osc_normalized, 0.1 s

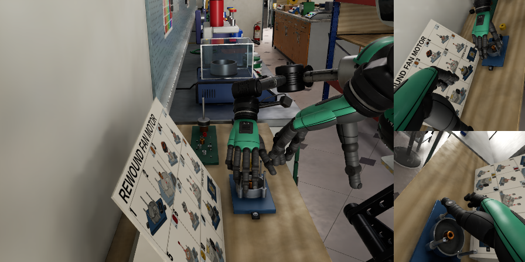R 467 -2 920, 1 6 -100, 13 99 6, 39, tips 70 76 97, 27 130 110, 6 130 121, -16 84 121, -27 58 99. L 400 282 1094, 1 -1 -100, -71 71 -1, 96, tips 15 12 123, 21 -106 124, 4 -106 125, -13 -107 122, -28 -104 102. Base. Camera 573 762 1363, 3 -92 -39, -100 -2 -3

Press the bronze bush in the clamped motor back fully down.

[0.000, 0.000, 0.000, 0.000, 0.000, 0.000, 0.45, 0.031, -0.007, -0.003, 0.005, 0.002, -0.006, 0.000, 0.000, 0.000, -0.003, 0.012, -0.008, 0.000, 0.000, 0.000, 0.000, 0.000, 0.000, 0.000, 0.000, 0.000, -1.00, 0.000, 0.000, 0.000, 0.000, 0.000, 0.000, 0.000, 0.000, 0.000, 0.000, 0.000, 0.000, 0.000, 0.000, 0.000, 0.000, 0.000, 0.000]
